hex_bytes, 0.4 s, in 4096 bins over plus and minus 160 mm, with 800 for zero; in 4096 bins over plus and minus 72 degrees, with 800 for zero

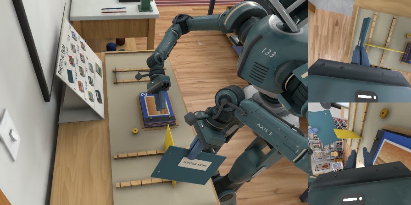R 69 782 779, 13 47 -87, -49 80 35, 20. L 143 649 457, -35 92 -18, -16 14 98, 3. Base. Camera 884, 4 70 72, 100 -5 0

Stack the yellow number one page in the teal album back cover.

88870091981F81C4EED04800800800800800800FED800800800
